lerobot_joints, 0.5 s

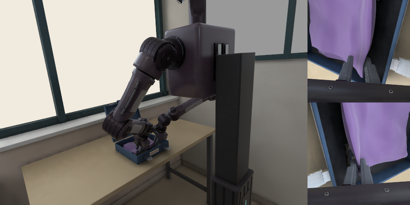R joints 24 29 -74 88 -6 -59 -8, 451 -68 64, 47 0 -88, 88 -1 47, 7. L joints 20 30 -69 89 -6 -57 -14, 454 82 66, 47 -1 -88, -88 1 -47, 22. Torso joints 938. Base. Camera -378 661 612, 73 -65 -23, -68 -73 -7
{"right_j1.pos": 23.8, "right_j2.pos": 29.0, "right_j3.pos": -73.7, "right_j4.pos": 87.8, "right_j5.pos": -6.2, "right_j6.pos": -58.7, "right_j7.pos": -8.2, "right_grip.pos": 6, "left_j1.pos": 20.3, "left_j2.pos": 30.3, "left_j3.pos": -68.6, "left_j4.pos": 88.8, "left_j5.pos": -6.0, "left_j6.pos": -57.3, "left_j7.pos": -13.8, "left_grip.pos": 20, "t1.pos": 938.2, "forward.pos": 0.0, "left.pos": 0.0, "turn_left.pos": 0.0}

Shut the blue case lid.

{"right_j1.pos": 22.4, "right_j2.pos": 31.3, "right_j3.pos": -72.1, "right_j4.pos": 93.8, "right_j5.pos": -7.6, "right_j6.pos": -62.2, "right_j7.pos": -7.5, "right_grip.pos": 25, "left_j1.pos": 19.1, "left_j2.pos": 32.5, "left_j3.pos": -67.4, "left_j4.pos": 94.7, "left_j5.pos": -6.9, "left_j6.pos": -60.6, "left_j7.pos": -13.1, "left_grip.pos": 27, "t1.pos": 938.3, "forward.pos": 0.1, "left.pos": -0.1, "turn_left.pos": 0.0}
